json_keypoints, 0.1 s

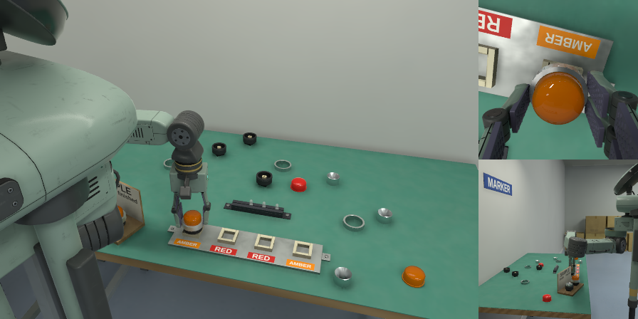R 525 -11 56, 0 -1 -100, -47 88 -1, 53. Base. Camera -114 -498 716, 74 41 -52, 49 -87 1
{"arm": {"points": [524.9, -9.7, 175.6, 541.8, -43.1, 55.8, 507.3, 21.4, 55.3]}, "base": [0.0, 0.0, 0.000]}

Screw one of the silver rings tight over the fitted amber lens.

{"arm": {"points": [524.9, -9.8, 175.6, 544.5, -49.7, 55.9, 504.6, 28.0, 55.3]}, "base": [0.0, 0.1, 0.000]}
